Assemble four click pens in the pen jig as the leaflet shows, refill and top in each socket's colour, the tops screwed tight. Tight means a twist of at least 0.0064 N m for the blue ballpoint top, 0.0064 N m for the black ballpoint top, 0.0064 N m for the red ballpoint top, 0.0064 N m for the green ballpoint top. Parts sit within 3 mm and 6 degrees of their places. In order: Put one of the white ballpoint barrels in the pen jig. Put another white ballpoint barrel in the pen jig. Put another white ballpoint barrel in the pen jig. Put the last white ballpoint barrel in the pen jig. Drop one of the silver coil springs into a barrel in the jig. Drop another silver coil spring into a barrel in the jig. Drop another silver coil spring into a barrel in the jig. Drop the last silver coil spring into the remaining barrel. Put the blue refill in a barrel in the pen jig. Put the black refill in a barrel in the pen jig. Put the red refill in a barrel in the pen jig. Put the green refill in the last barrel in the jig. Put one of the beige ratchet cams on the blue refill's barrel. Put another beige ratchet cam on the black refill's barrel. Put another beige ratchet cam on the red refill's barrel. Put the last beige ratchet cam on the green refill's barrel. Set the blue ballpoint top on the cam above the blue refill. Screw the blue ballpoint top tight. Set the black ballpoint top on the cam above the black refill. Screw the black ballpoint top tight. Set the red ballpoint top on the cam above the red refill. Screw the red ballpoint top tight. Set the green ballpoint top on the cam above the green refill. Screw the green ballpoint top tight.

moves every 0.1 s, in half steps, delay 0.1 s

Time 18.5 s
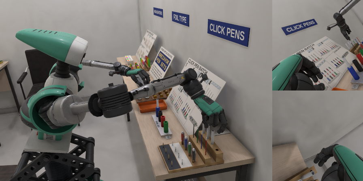C523 R564627444503600497570495429039t515520625i524574626m507574626r490540566l479539560e476575410 L500625560551574455437567540008t515465625i521442625m504441626r488441622l472439610e384598623

R498522500t500504500i500495500m500494500
R498512502t500504500i500495500m500494500
Rt500504500i500494500m500494500
R500502500t500505500i500494500m500494500
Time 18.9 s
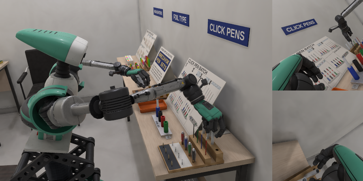C523 R564632443503600497570495429026t515526625i524568626m507567626r490540566l479539560e476577410 L500625560551574455437567540008t515465625i521442625m504441626r488441622l472439610e384598623

Rt500505500i500494500m500494500
Rt500505500i500494500m500494500
Rt500505500i500494500m500494500
Rt500505500i500494500m500494500
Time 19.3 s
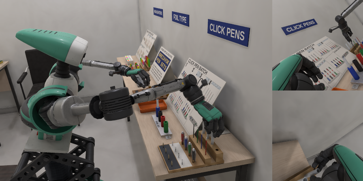C523 R564633443503600497570495429013t515532625i524561626m507559626r490540566l479539560e476577410 L500625560551574455437567540008t515465625i521442625m504441626r488441622l472439610e384598623

Rt500505500i500494500m500494500
Rt500505500i500494500m500495500
Rt500503499i500498499m500498499
Rt500506498i499498498m499498498r500500498l500501498
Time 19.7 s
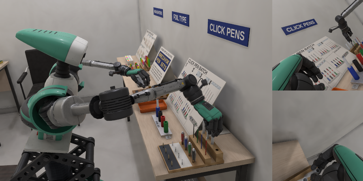C523 R564632444504600497570495429003t515535625i524554627m507553626r490540566l479539560e476577410 L500625560551574455437567540008t515465625i521442625m504441626r488441622l472439610e384598623

Rr500500497l501500497
R500498500t501509498i499496499m499495498l501500497
R500494500t501508498i499495499r500500497l500500498
R500488500
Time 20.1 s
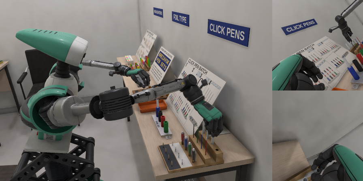C523 R564632443503600497570495429002t515537625i524555625m506553625r490540563l479539557e476577410 L500625560551574455437567540008t515465625i521442625m504441626r488441622l472439610e384598623

R498474500t501507498i499494499m500496499r500501498l500501498
R498456500e496482504
R500430500e493472507
R500410502e493468511
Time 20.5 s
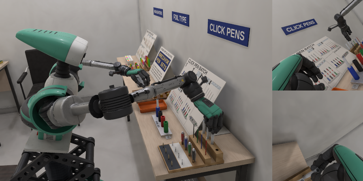C523 R564628443504600497570495429001t515537625i524554626m506552626r490541561l479540555e476576410 L500625560551574455437567540008t515465625i521442625m504441626r488441622l472439610e384598623

R495394507e490462515
R486398520e492462519
R468424547e493466521
R452456571e495472522
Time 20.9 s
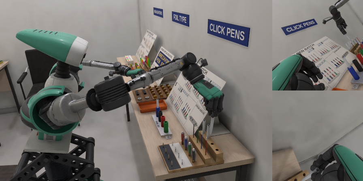C523 R562609445504600497570495429000t515537625i525554627m506551626r490541561l479540555e474569413 L500626560551574455437567540008t515465625i521442625m504441626r488441622l472439610e384599623

R440486588e499480524
R437492591t502507498i498495497m500499499r499501499e503482529
R437498593500500502500e506486535
R437498593e505484541
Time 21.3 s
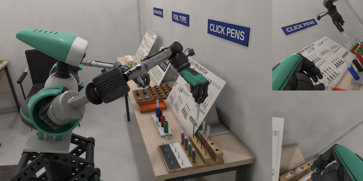C523 R551603461504600496570495429000t515537625i524554626m506551626r490541560l479540555e474564417 L500626560551574455437567540008t515465625i521442625m504441626r488441622l472439610e384599623

R437500593500500502500e505482547
R437498593
R435498593e500478556
R435500593500500502500e493472564
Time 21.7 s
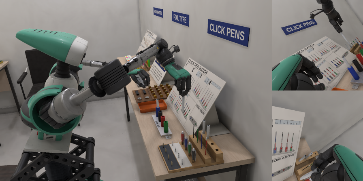C523 R537603482503600496570495429000t515538625i524554626m506551625r490542560l479540555e474559429 L500625560551574455437567540008t515465625i521442625m504441626r488441622l472439610e384598623

R437498591e486464571
R437498591e484468573
R440504588e486478571
R444518580500500502500
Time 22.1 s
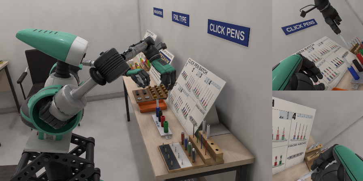C523 R524603500503600495570494429000t515538625i524554626m506551625r490542560l479540555e471553443 L500625560551574455437567540008t515465625i521442625m504441626r488441622l472439610e384598623

R463542556
R480566530
R493566509
R498548502
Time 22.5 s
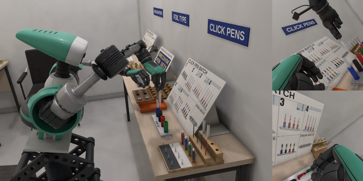C523 R517611510502600495570495428000t515538625i524554626m506551625r490542560l479540555e473556449 L500625560551574455437567540008t515465625i521442625m504441626r488441622l472439610e384599623

R498526500
hold
hold
hold
